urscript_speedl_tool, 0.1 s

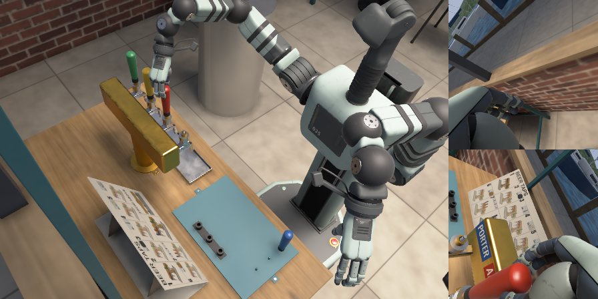R -135 859 834, 1 100 0, -28 1 -96, 25, tips 12 21 104, 20 60 105, 5 57 105, -8 34 50. L 271 693 249, -1 100 -1, 8 1 100, 81, tips 13 10 103, 18 -89 104, 3 -89 105, -11 -90 102. Base. Camera 1237, 5 81 58, 100 -7 0

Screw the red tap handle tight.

speedl(in_tool([0.002, 0.004, -0.005, -0.01, 0.04, 2.18]), a=5) # right
rq_move(224) # right
set_thumb([0.004, 0.010, -0.005]) # right
set_index([0.000, 0.000, 0.000]) # right
set_middle([0.000, -0.015, -0.010]) # right
set_ring([0.000, 0.005, -0.011]) # right
speedl(in_tool([0.001, -0.010, 0.005, 0.00, 0.00, 0.00]), a=5) # left
rq_move(0) # left
set_thumb([0.000, 0.000, 0.000]) # left
set_index([0.000, 0.000, 0.000]) # left
set_middle([0.000, 0.000, 0.000]) # left
set_ring([0.000, 0.000, 0.000]) # left
set_base([0.000, 0.000, 0.00])
